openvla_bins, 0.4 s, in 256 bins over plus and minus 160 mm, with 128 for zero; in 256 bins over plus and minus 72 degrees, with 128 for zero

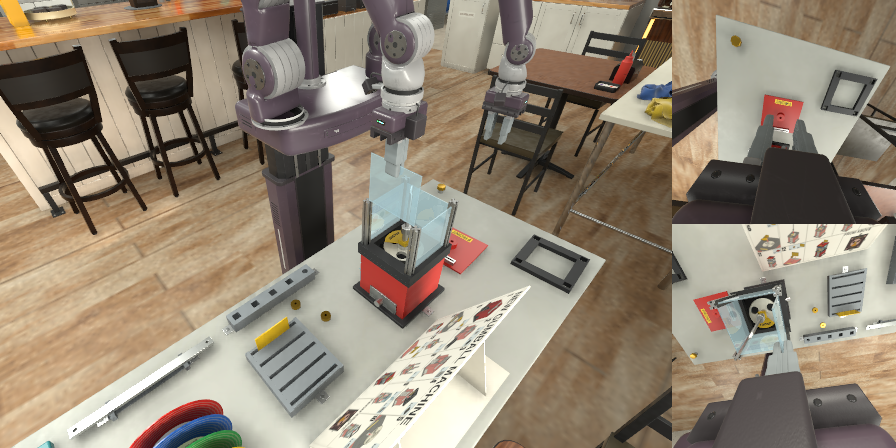R 112 -107 676, 2 77 64, -74 45 -51, 2. L 441 -242 976, 3 77 64, 71 43 -55, 30. Base. Camera 772, -2 -77 -64

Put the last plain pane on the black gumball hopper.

128 133 133 128 128 128 0 128 128 128 128 128 128 81 128 128 128
